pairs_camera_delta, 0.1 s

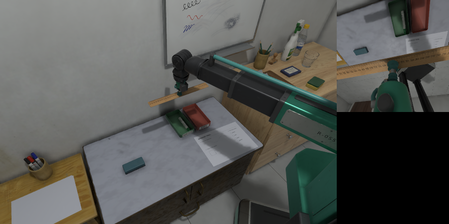R 52 -81 979, -2 66 75, 89 -33 32, 0. Camera 1521, -2 -70 -71

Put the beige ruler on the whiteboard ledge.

position x=+36 y=-43 z=+13 rotation rx=+0.4 ry=-0.1 rz=+0.1
